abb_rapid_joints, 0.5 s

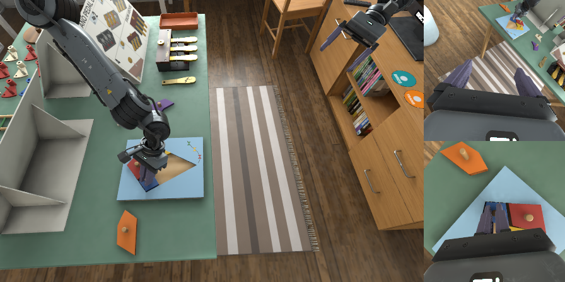R joints 7 55 -40 82 -31 -57 -40, 391 -532 820, 18 -48 -86, -94 -35 0, 12. L joints 37 53 -56 96 -52 18 -137, 456 144 1028, 5 -82 -58, -97 -17 16, 94. Torso joints 586. Camera 717 -476 1494, -42 25 -87, 55 84 -2
T_ROB_R: MoveAbsJ [6.9,54.5,-40.0,81.6,-31.2,-57.3,-40.4], vmax, fine, tool0;
T_ROB_R: g_MoveTo 11.7;
T_ROB_L: MoveAbsJ [37.3,53.4,-56.0,96.2,-51.6,17.6,-137.1], vmax, fine, tool0;
T_ROB_L: g_MoveTo 94.0;
Set_torso [586.2];

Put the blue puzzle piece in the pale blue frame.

T_ROB_R: MoveAbsJ [7.3,54.5,-41.0,80.9,-29.8,-57.1,-41.0], vmax, fine, tool0;
T_ROB_R: g_MoveTo 31.7;
T_ROB_L: MoveAbsJ [37.3,53.4,-56.0,96.2,-51.7,17.6,-137.1], vmax, fine, tool0;
